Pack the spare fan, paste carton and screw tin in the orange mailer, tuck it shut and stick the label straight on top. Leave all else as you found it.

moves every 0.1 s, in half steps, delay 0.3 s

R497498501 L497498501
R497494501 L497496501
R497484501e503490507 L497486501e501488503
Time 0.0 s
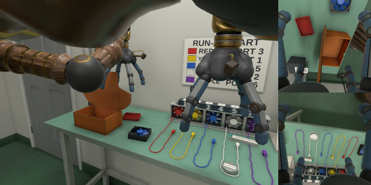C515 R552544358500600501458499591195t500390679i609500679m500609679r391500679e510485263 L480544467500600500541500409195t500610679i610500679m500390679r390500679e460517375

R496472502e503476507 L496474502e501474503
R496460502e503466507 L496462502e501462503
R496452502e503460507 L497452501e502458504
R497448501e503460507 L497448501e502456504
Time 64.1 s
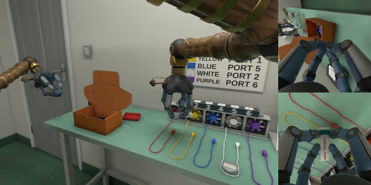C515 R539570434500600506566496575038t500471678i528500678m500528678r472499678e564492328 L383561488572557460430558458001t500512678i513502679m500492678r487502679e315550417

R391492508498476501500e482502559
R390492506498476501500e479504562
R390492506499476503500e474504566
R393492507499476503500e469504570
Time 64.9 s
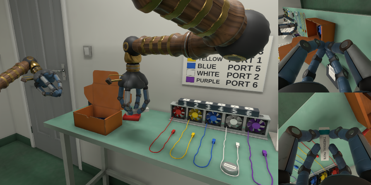C515 R490567438499600503534498594038t500471678i528500678m500528678r472499679e556493352 L383561488572557460430558458001t500512678i513502679m500492678r487502679e315550417

R400504543498470501500e437502587
R406506551500468500500i491494495m495491496r510504495e431498587
R413510560501468502500e427496582
R416510563501468502500e421496578
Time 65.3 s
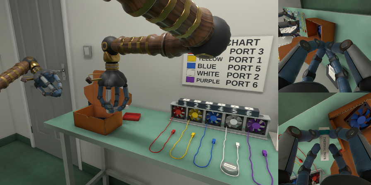C515 R467567444499600501514500599038t500471678i528500678m500528678r472499679e546493371 L383561488572557460430558458001t500512678i513502679m500492678r487502679e315550417

R416510563500468500500e416494575
R415510565500468500500e410494571
R421510561501470502500e413494561
R453504535503482501500
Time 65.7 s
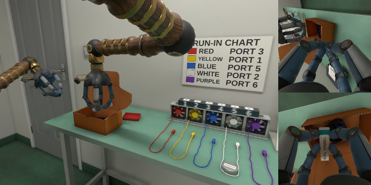C515 R447570458499600499489501599038t500471678i528500678m500528678r472499678e529492390 L383561488572557460430558458001t500512678i513502679m500492678r487502679e315550417

R486500509
hold
R505498496
hold
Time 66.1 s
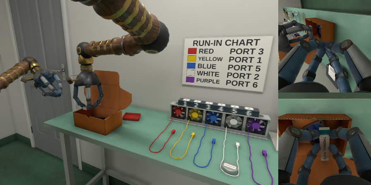C515 R433572468500600497472502596038t500471678i528500678m500528678r472499678e512490402 L383561488572557460430558458001t500512678i513502679m500492678r487502679e316550417

hold
hold
R502498499
hold
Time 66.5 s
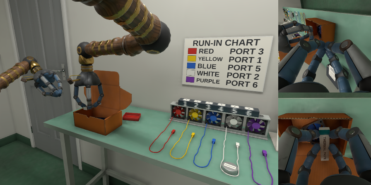C515 R434572468499600498472501596038t500471678i528500678m500528678r472499678e513490402 L383561488572557460430558458001t500512678i513502679m500492678r487502679e316550417

R503498497
hold
Rt500508496i491494496m494492496r510505495
hold
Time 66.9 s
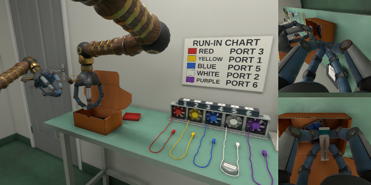C515 R433572469499600499472501596038t500471678i528500678m500528678r472499678e513490402 L383561488572557460430558458001t500512678i513502679m500492678r487502679e315550417

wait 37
Ri492494497m494491496
hold
hold
hold
hold
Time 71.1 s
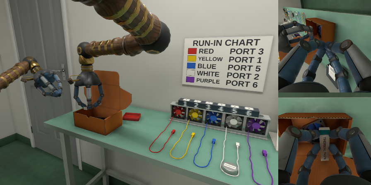C515 R434572469499600499473501596038t500471678i528500678m500529678r472500678e513490402 L383561488572557460430558458001t500512678i513502679m500492678r487502679e316550417

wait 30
Rt500509496i491494496r509505496
hold
hold
hold
hold
hold
hold
hold
hold
hold
hold
hold
hold
hold
hold
hold
hold
hold
hold
hold
hold
hold
R503516497
R506534498500502500500
R507550502
R505556502
R503550501e487520500
